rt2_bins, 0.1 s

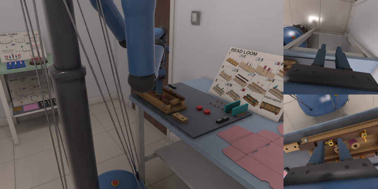R 310 25 101, 0 0 -100, 8 100 0, 38. L 583 373 120, 0 0 -100, 100 -6 0, 29. Base. Camera -270 -829 515, 46 80 -39, 86 -51 -2

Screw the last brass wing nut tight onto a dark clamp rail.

0 128 128 127 127 127 170 151 128 128 128 128 128 128 176 128 128 128
